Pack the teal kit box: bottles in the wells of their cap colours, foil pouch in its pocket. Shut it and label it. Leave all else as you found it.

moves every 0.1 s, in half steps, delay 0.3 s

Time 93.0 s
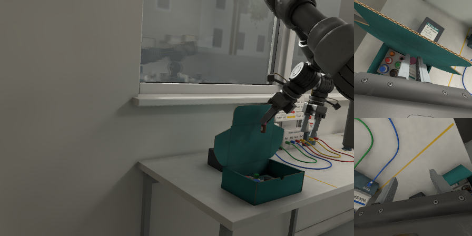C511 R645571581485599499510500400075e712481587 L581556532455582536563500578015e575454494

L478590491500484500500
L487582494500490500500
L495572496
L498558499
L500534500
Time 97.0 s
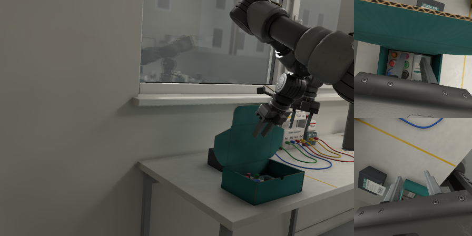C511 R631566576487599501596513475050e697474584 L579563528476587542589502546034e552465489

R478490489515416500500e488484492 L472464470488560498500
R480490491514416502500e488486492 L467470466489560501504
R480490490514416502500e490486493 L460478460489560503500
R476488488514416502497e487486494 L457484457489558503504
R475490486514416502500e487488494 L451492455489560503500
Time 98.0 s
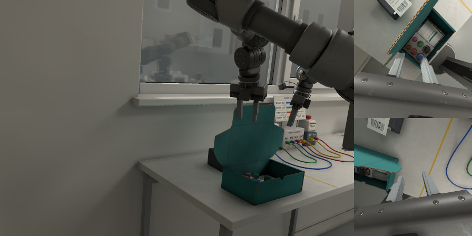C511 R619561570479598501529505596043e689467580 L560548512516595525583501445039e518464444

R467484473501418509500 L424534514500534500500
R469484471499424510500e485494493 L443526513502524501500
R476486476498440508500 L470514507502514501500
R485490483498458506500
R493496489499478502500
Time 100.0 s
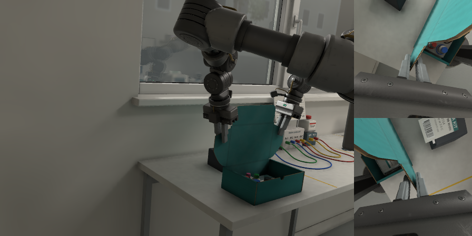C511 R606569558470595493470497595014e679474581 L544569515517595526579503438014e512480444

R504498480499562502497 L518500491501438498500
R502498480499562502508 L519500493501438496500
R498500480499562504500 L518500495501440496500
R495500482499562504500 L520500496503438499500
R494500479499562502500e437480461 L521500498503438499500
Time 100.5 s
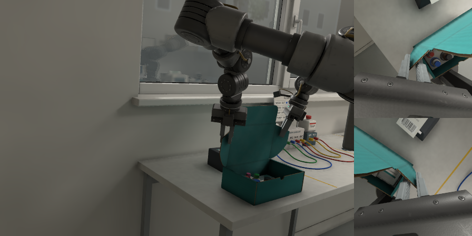C511 R608569554470595510526498596013e671471577 L548569512501595532600502491015e513478445

R494498479499562502500e433478454 L521500500501438498500
R491500481499562502500e435484454 L520500502501438498500
R489500482497560501500e441490456 L520500504501440498500
R490500486498544499500 L517498505501456498500
R492498491500522500500 L511500506500478500500
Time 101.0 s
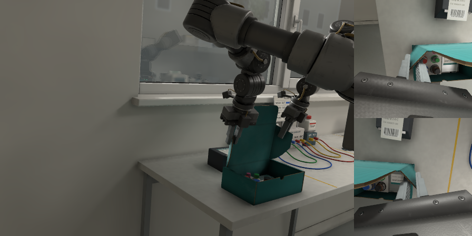C511 R607569550475594523567500574014e660468570 L552569512487594530593500537015e518475455

hold
R499500497 L502500501
hold
R499500497 L502500501500500500500
R487500489500508500500 L514500509500492500500
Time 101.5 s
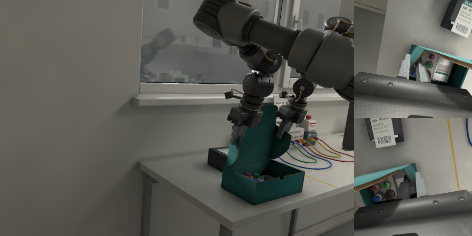C511 R605569548481594528584500555014e651467564 L554569512480594527580500559014e525472465

R473498479500514500500 L527500515500486500500
R475500479498514499500 L527500515500488500500
R488500490498506499521 L512500508500494500521
R504496501500494500500 L496496499500506500500
R510488507500484500537 L488488492500514500538
R518472510500478500500 L484472484500522500500
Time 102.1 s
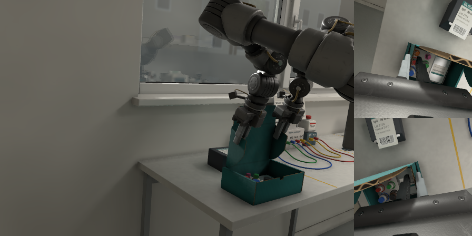C511 R602569545484594529587500549014e646467560 L558569514478594526576500565015e529471471

R523456507500476500511 L488456479500526500521
R525446502502476501500 L492448479498524499500
R522448497503482499500 L498448480499518502500
R514466496501490498500 L500464487499510502500
hold
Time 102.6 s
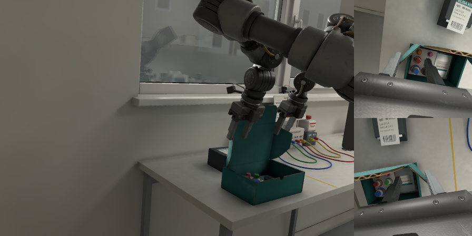C511 R605563546479594526579500561055e652464563 L555563512483594528585500552055e525469463

R499498502
hold
hold
R488492492498488499494 L494500498495494490505
R474482481495474496482e504490495 L487502500490486480513
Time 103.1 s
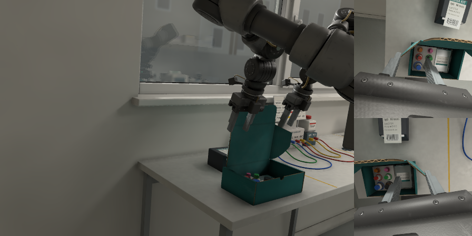C511 R607557546478594525575499566055e658458564 L555557510484594529588501547055e523464457

R458472474494458494500 L479504502484476470500
R448464467490448491478 L475504500480472462520e475520465
R451458470491440489500 L476502497481470454500e472526457
R461452477491438489488 L485500493482470450506
R481450488492438487500 L494498486487472450500
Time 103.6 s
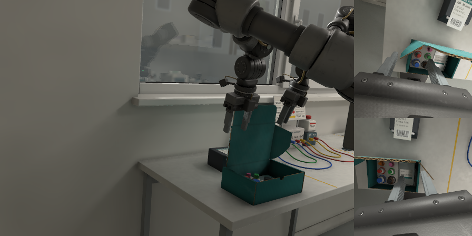C511 R602554542477596518560500580030e659457563 L552558510495598520582493557074e520467453

R494448498493438487494 L502494482491472449504
R503448505496436486500 L504494480494474446500
R499450508496436486495 L507494479496476446505
R486454506499436485500 L507492479499476445500
R469458505499438485500e460468441 L506492481499476443503
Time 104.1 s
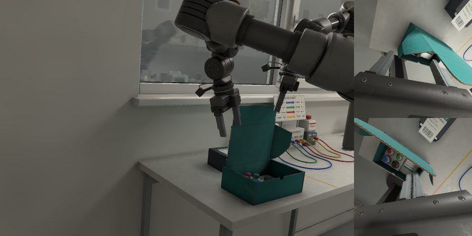C511 R595542539483599500512502599004e660453561 L550558507533594511557471576086e513475442

R450462499501438484500e437472421 L500496485503476444500
R440470496502440486500e425484413 L494502492505478443500
R447492494503454490500 L484508503511480445500
R465510499502470494500 L473514512515482446500
R486516504 L462520526522482450500
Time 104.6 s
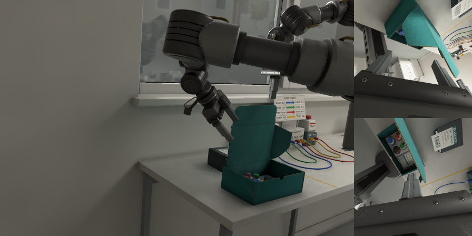C511 R587530540500600494456505590000e651445546 L551556503572566523518451585094e506494422

R499508504 L458526533525484453503
R502502501500500500500 L462524528522488463500
L471518520517492472500
L484510510511494485500
R502498501
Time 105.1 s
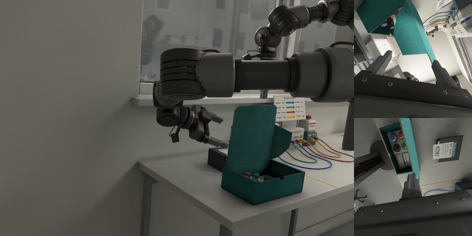C511 R582532540503600495444506583000e644446541 L542561508587527541484437576097e505514418

hold
hold
hold
hold
hold
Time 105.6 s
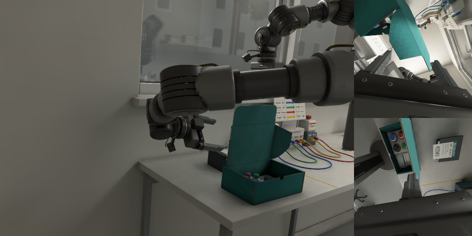C511 R582532539504600495444506583000e644446541 L540562509588519544478434572097e506519417

R500516500 L500500500
R501532498500502500500
R501536498
R501528498
R506518489
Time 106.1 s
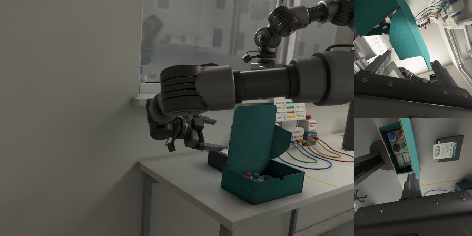C511 R582535539504600495445506583000e644448542 L540562509588519544478434572097e506519417

R512510481
R517510474
R517512472
R517516474502500501500
R516518476505500504500
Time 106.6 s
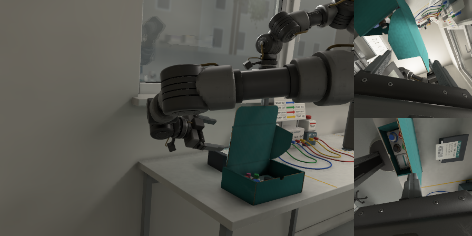C511 R584539536503600495445506584000e644449544 L540562509588519544478434572097e506519418

R515526478510500507500
R513536479515498511500
R512550481521498513500
R512562481524500516500
R510566482522500515500
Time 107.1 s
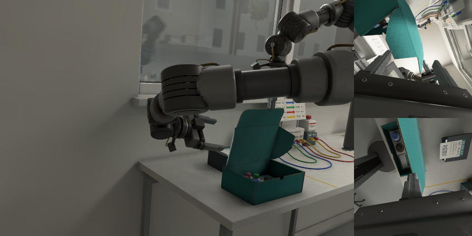C511 R588540530500600500445500584000e646448545 L540562509588519544478434572097e506519418

R509566484519500512500
R505566491516500509500
R500564500512500508500e466530487
R496558507508500507500
R494550511505500504500
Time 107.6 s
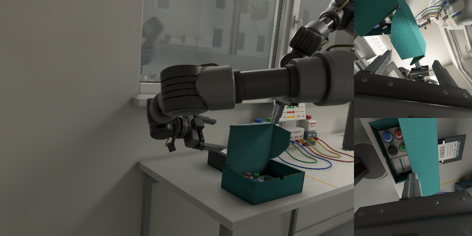C511 R591554526488598518446479582000e642450543 L540562509588519544478434572097e506519418

R496532507 L499500502
R498510506
R499480502497500497500
R500452500492500493500
R500426500484500491500
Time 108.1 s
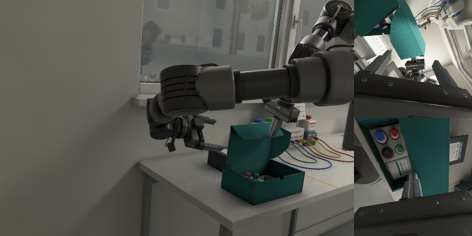C511 R590565527485596523447472580000e636457541 L540563509588519544478434572097e506519417

R501412503481502488510
R509412505480512485509
R518428508481526481525
R530454512483546476500
R539478516484560472533
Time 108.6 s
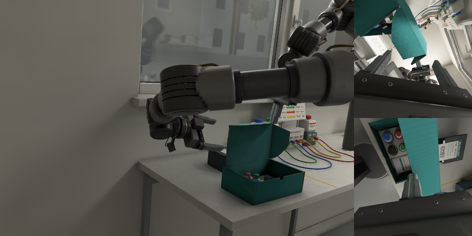C511 R590550528492599513447485583005e643451544 L540562509588519544478434572097e506519418

R543494518484568470500
R542500520482570471531
R538504520475572473500e512536548
R533508523471572474516
R528514524467570477500
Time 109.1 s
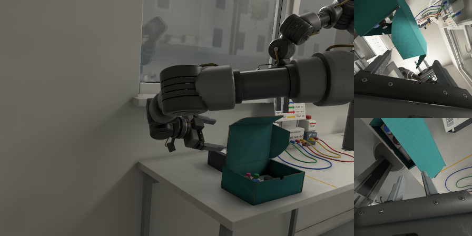C511 R598542531515599496487506599046e647449547 L540563509588519544478434572097e506519418

R522518524464568480512
R517520526462566482500
R512522527461566485510
R512524529459566489500
R511526533458566493507
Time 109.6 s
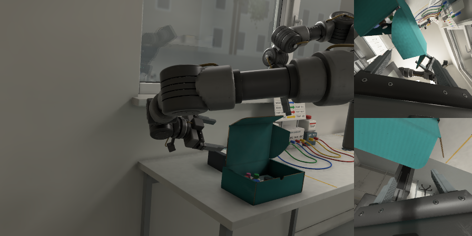C511 R605545537519587455552530580081e655466567 L540563509588519544478434572097e506519418

R511530537457566497500
R510534541455566503500
R511536543457566511500
R514538548459566518500
R515538553461564523500
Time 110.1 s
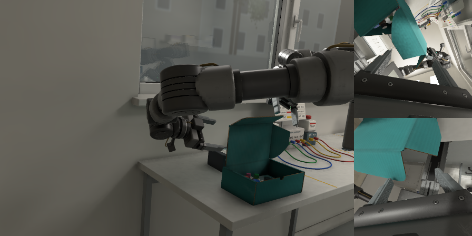C511 R608551544493567426584544532098e674487583 L540563509588519544478435572097e506519418

R513536552464558526503
R509530543474546523500
R507522530482534517500
R503510516491520510500
hold
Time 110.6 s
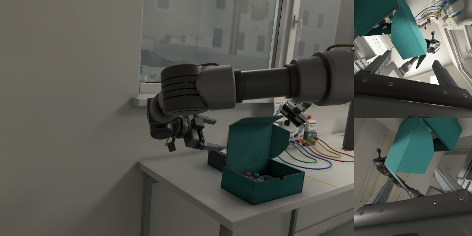C511 R611560556444535425576559471100e710520588 L540562510588519544478434572097e506519418

hold
hold
hold
hold
R484498491496498499500 L514500515495500496500
R466498481494496498500e465502504 L527498527489500494500
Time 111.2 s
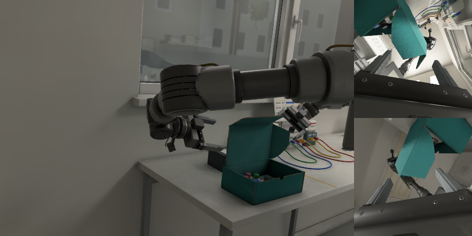C511 R612563559433527431568561458101e720529584 L540563509588519544478434572097e506519418

R460500473494498498500 L538498531
R466500468 L538498525
R474500464 L541500515
R476498463 L545498510500500500500
R475500467 L541500511
